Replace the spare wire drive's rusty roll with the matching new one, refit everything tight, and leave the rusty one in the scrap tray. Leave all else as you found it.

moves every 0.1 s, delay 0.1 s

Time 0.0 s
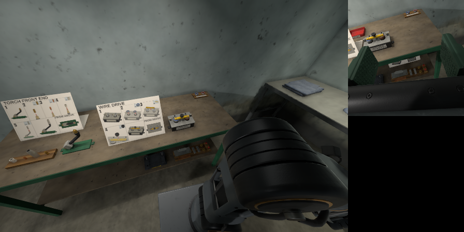C544 R592592310488508599599499512094e531537264

hold
B500500497
B502500490
B504500480
B505500470
B506500461
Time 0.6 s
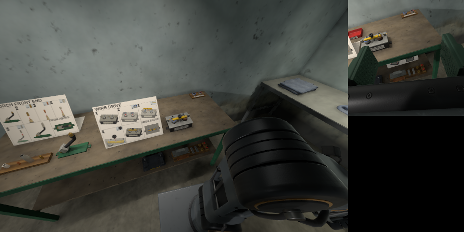C544 R592592310489508599599499512094e531537264

B508500453
R500500500 B510500445
B511499438
R501500500 B512499432
B513499427
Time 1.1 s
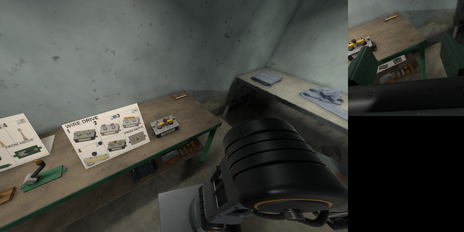C544 R592592310489508599599499512094e531537265

B514499423
R500500500 B514499421
B514499419
B514499419
B514499418
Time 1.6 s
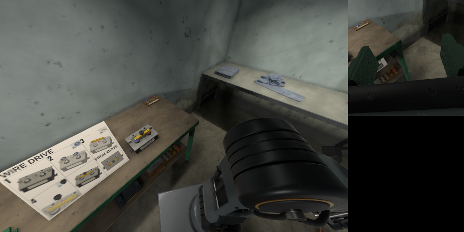C544 R593592310489508599599499512094e531537265

B514499421
B514499425
B513499429
B511499434
B510499442
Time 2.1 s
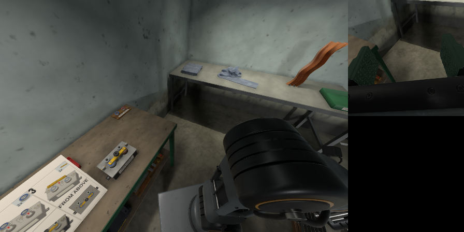C544 R593592310489508599599499512094e531537264

B509499449
B508499457
B506499466
R500500500 B505500475
B503500485
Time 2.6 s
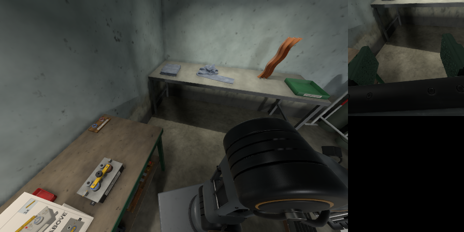C544 R593592310488508599599499512094e531537264

R499500501
B502500503
B504500513
B508500523
B511500532
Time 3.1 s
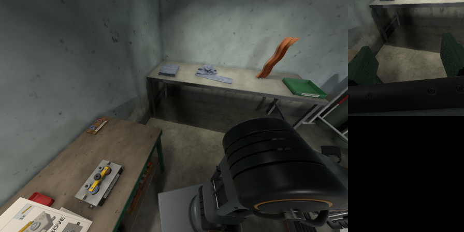C544 R592592311489508599599499512094e531537265

B515500540
B518500548
B520501556
R499500501 B522501563
B525501569
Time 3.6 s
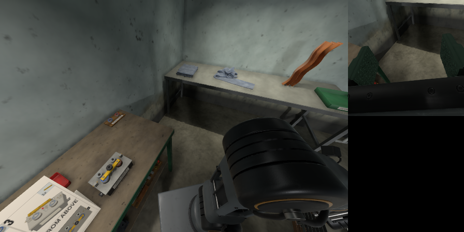C544 R592592311488508599599499512094e531537265

B527502573
B529502579
B530502581
B530502582
B531503585
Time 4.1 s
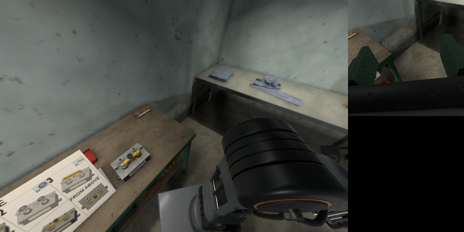C544 R592592311488508599599499512094e531537264

B531503585
B531503582
B529503578
B528502575
B527502571
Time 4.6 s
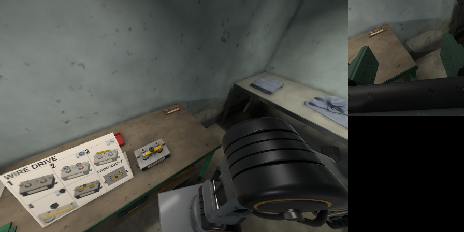C544 R592592311488508599599499512094e531537265

B525502566
B523502561
B521502553
B518501546
B515501538
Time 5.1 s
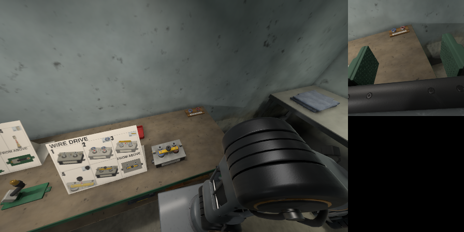C544 R592592311489508599599499512094e531537264

B512501531
B508501523
R501500499 B505501514
hold
hold
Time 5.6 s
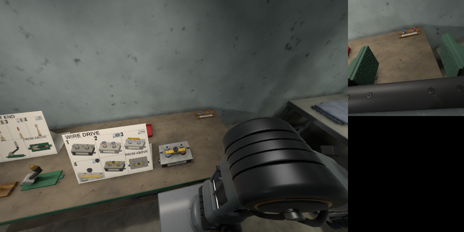C544 R592592310489508599599499512094e531537264

hold
hold
hold
B500500500
R500503500
R500507500e500507500
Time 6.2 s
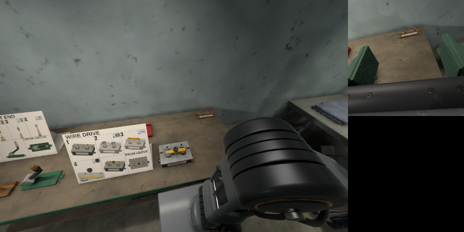C544 R592593310489508599599499512094e531537264

R500512500e498514500
R500515500e498518500
R500519500e500519500
R500523500e503520500
R500526500e505520500
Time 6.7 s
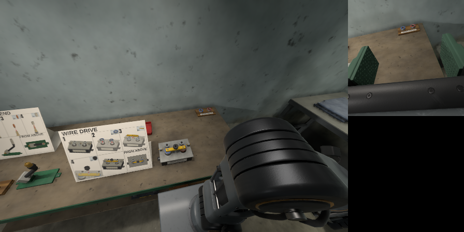C544 R592593310488508599599499512094e532537264

R500523500e502520500
R500520500e500521500
R500520500e499521500
R500520500e500521500
R500521500e500521500
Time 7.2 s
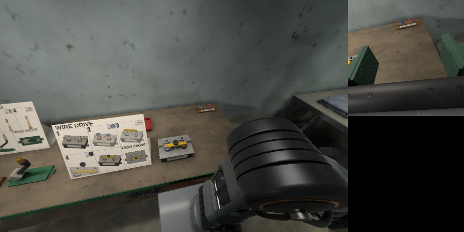C544 R592594310488508599599499512094e532537264

R500521500e501521500
R500521500e500521500
R500521500e500521500
R500520500e499521500
R500521500e500521500
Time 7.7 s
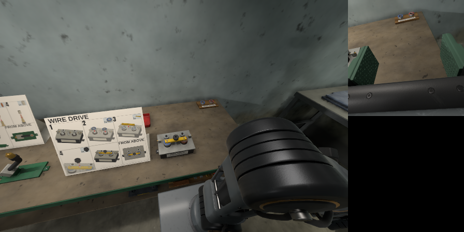C544 R592594310488508599599499512094e532537264

R500520500e499521500
R500520500e500521500
R500521500e500521500
R500521500e500521500
R500521500e500521500
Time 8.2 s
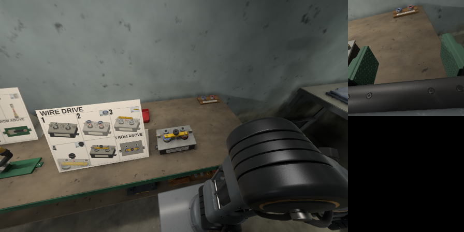C544 R592594310488508599599499512094e532537264

R500519500e499520500
R500520500e500520500
R500520501e500520500
R500520501e500520500
R500520500e500520500
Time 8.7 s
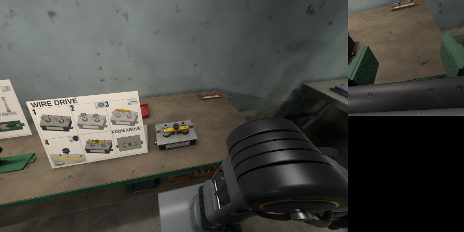C544 R592594311488508599599499512094e532537264

R500520500e500520500
R500517500e498520500
R500513500e495520500
R500509500e496514500
Re498506500
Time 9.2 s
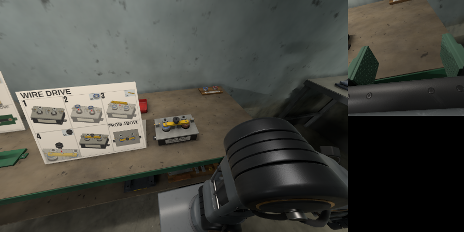C544 R592592311488508599599499512094e531537264

hold
hold
hold
R492497506498497500500
R483492513495492499500
R471486523491487498500
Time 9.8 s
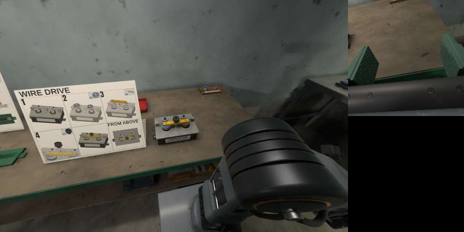C544 R590591312485510598599499515094e527537264

R461481530488483498500
R453479532486480496500
R449479531486478494500
R445481529486477493500
R442484527486477492500
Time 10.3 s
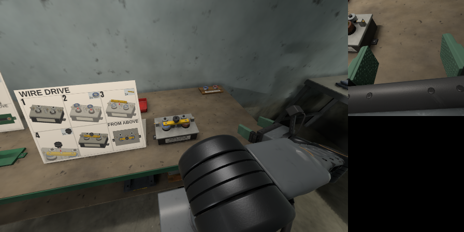C544 R567581328455534582588499548094e514540254

R441487522487477491500
R440490519487476489500
R439493515489477488500
R438496511490477488500
R437499507491477487500
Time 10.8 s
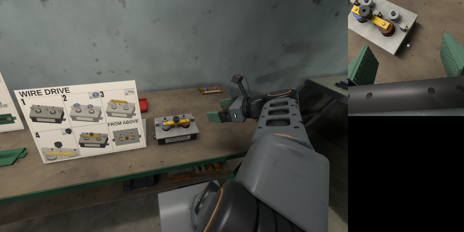C544 R534576339437562547559499581094e523541242

R438502505492477487500
R441504502494479487500
R446505500496481488500
R459505499497486491500
R473504500498490494500
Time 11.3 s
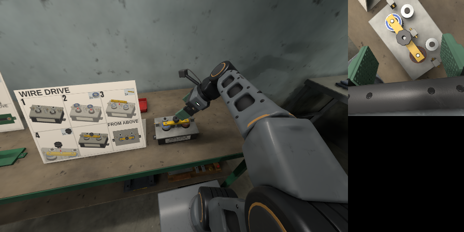C544 R503577340443581515524500597094e536538248

R486502500
hold
hold
hold
R502503501498507495460
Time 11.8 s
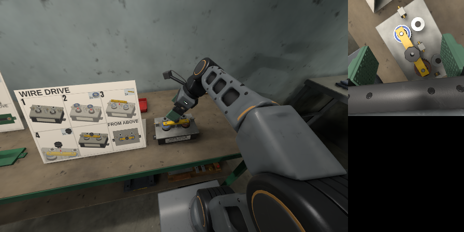C544 R498578340445583510518500598094e536538250

R503507502496514490460
R504509502495520486460
R505511502493523483500
R505511501491525483460
R505511501489526484465
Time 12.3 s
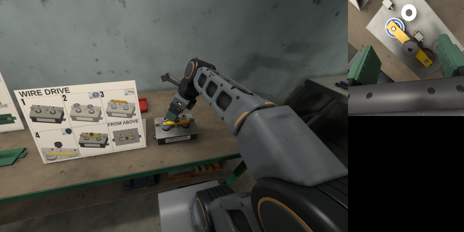C544 R500582341470594516548501587076e538538252

R505510500488525485500
R504512499487524487500
R503516499489520490500
R502519499492514493500
R501520499495507497500
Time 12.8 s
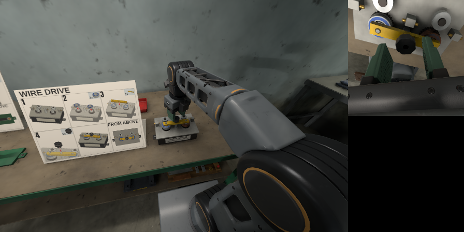C544 R502590340498600502580500560045e536537262

R501517500498502499460
R501510500500500500460
R500503500500500500460
R500500500500500500460
R500500500500500500465
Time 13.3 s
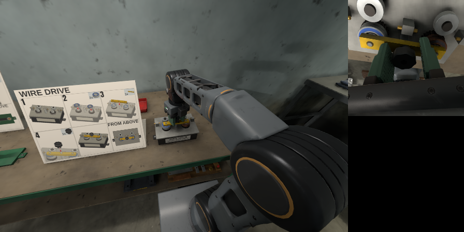C544 R502595340500600499583500556029e535537263

hold
hold
hold
R501500501501477500500
R501500501501453500500
R501500501501444501500
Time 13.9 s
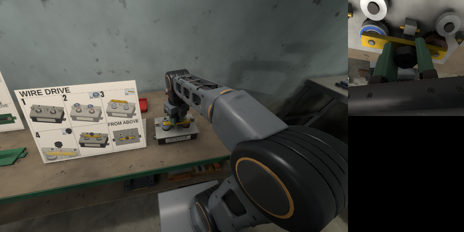C544 R502595340500600499568500574029e535537263

R500500501501443501500
R500500500501443501500
R500500500501443501500
R500500500501444501500
R500500499501444501500
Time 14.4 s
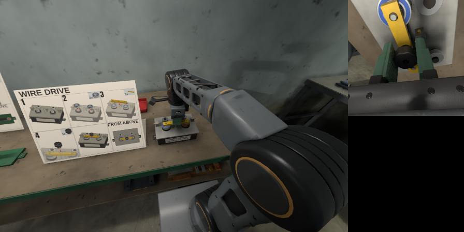C544 R502595340500600499468501595029e535537263

R500500499501444501500
R500500499501444501500
R500500499501444501500
R500500499501445501500
R501500498501444501500
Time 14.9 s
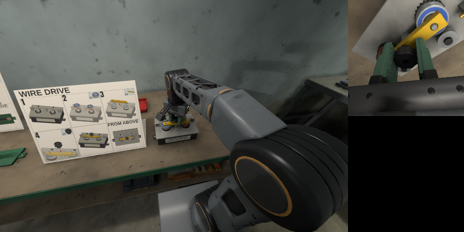C544 R502595340501600499402501520029e535537263

R501500498501444502500
R501500498500444501500
R501500498500444501500
R501500498500443501500
R502500498500443501500
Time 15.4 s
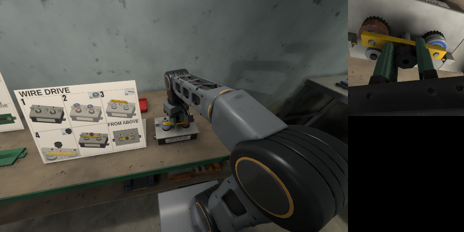C544 R501595340501600500434500425029e535537263

R502500499500444501500
R502500499500445501500
R502500499500444501500
R502500499500444501500
R502500499500445501500
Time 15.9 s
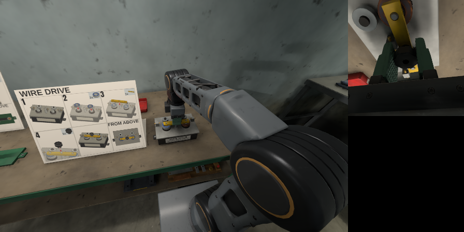C544 R501595340500600500534500406029e535537263

R502500500500448501510
R502500500500467501500
hold
hold
R500500500500504500500
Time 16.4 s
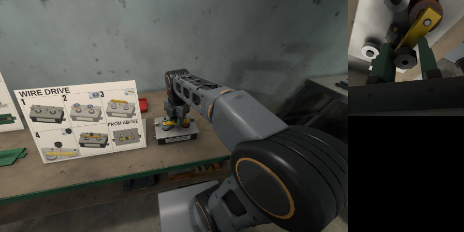C544 R502595340500600500581500442039e535537262

R500500500500524500500
R500499500500545500500
R500499500500555500500
R500500500499557500500
R500500500499557500500
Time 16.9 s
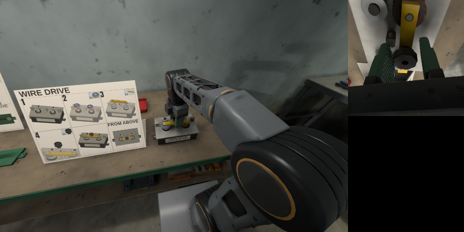C544 R502595340500600500517500402039e535537262

R500500500500557500500
R500500500500557500500
R500500500499557500500
R500499500499557500500
R500499500500557500500
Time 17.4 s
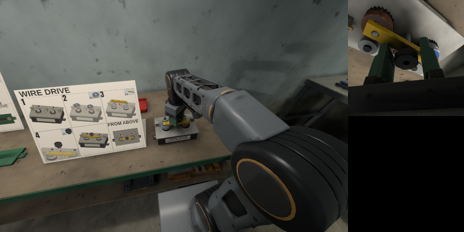C544 R502595340500600500429500429039e535537262

R500500500500557500500
R500500500499557500500
R500500500499557500500
R500500500500556500500
R500500500500556500500
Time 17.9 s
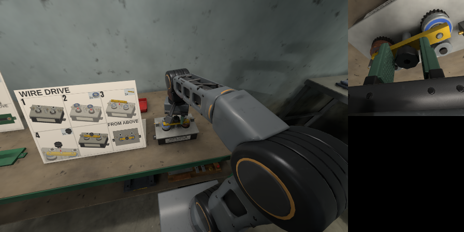C544 R502595340500600500408500539039e535537262

R500499500500557500500
R500499500499557500500
R500500500499557501500
R500500500500557500500
R500500500500556500500
